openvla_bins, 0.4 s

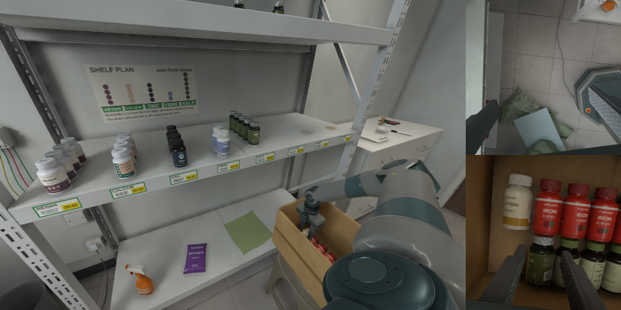R 373 413 883, 1 90 44, 41 40 -82, 50. L -711 47 -90, 0 89 46, 76 -30 57, 128. Base. Head -40 28. Camera 1105, 0 -89 -46

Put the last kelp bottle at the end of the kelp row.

129 164 147 123 128 125 99 128 128 128 128 128 128 255 128 128 128 128 128
